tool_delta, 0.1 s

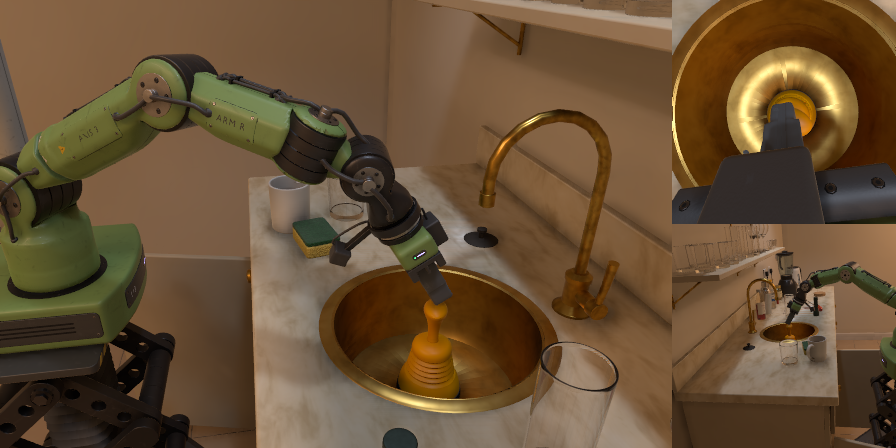R 142 411 609, 49 87 11, 22 0 -98, 0. Camera 468, 0 45 89, 100 1 0

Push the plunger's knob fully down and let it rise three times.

R500500500500500500501
